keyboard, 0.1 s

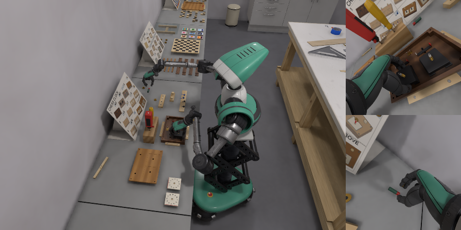R -190 1224 1684, 0 100 2, -99 0 13, 26, tips 15 26 125, 24 67 125, 7 67 125, -10 40 66, -22 39 60. L 42 1256 1174, 0 100 -1, 99 0 -13, 52, tips 15 -12 124, 24 -79 125, 6 -79 125, -10 -43 56, -22 -42 51. Base. Camera 2155, 0 68 73, 100 -1 0

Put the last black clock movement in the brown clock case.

L> r1 z3 thumb 0 1 0 index 0 -1 0 middle 0 -1 0
